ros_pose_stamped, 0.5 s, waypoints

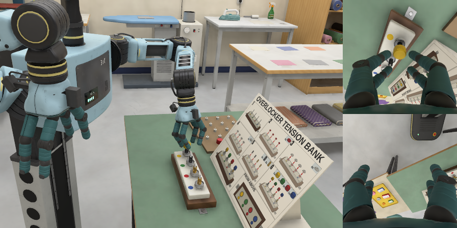R 260 -397 348, 0 0 -100, 0 100 0, 112, tips 19 -66 131, 19 66 131, -19 66 131, -19 -66 131. L 407 105 107, 20 -15 -97, 60 80 0, 33, tips 18 24 131, 19 -25 132, -19 -24 131, -19 24 131. Base. Camera 578 -807 660, -23 87 -44, 96 28 5
right_pose: {position: {x: 0.2596, y: -0.3974, z: 0.3483}, orientation: {x: 0.000, y: -1.000, z: -0.001, w: 0.001}}
right_gripper: {position: 0.1117}
right_thumb: {thumb_x: 0.0186, thumb_y: -0.0658, thumb_z: 0.1312}
right_index: {index_x: 0.0186, index_y: 0.0657, index_z: 0.1312}
right_middle: {middle_x: -0.0186, middle_y: 0.0657, middle_z: 0.1312}
right_ring: {ring_x: -0.0186, ring_y: -0.0657, ring_z: 0.1312}
left_pose: {position: {x: 0.4072, y: 0.1054, z: 0.1071}, orientation: {x: 0.316, y: 0.940, z: -0.041, w: 0.120}}
left_gripper: {position: 0.0326}
left_thumb: {thumb_x: 0.0183, thumb_y: 0.0243, thumb_z: 0.1310}
left_index: {index_x: 0.0186, index_y: -0.0245, index_z: 0.1316}
left_middle: {middle_x: -0.0186, middle_y: -0.0238, middle_z: 0.1311}
left_ring: {ring_x: -0.0186, ring_y: 0.0239, ring_z: 0.1310}
base: {forward: 0.0000, left: 0.0000, turn_left: 0.000}

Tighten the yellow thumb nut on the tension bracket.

right_pose: {position: {x: 0.2596, y: -0.3976, z: 0.3482}, orientation: {x: 0.000, y: -1.000, z: -0.001, w: 0.000}}
left_pose: {position: {x: 0.4119, y: 0.1125, z: 0.1027}, orientation: {x: 0.050, y: 0.990, z: -0.006, w: 0.131}}
left_gripper: {position: 0.0077}
left_thumb: {thumb_x: 0.0183, thumb_y: 0.0193, thumb_z: 0.1314}
left_index: {index_x: 0.0186, index_y: -0.0206, index_z: 0.1302}
left_middle: {middle_x: -0.0186, middle_y: -0.0145, middle_z: 0.1310}
left_ring: {ring_x: -0.0186, ring_y: 0.0147, ring_z: 0.1311}
base: {forward: -0.0001, left: 0.0000, turn_left: 0.000}
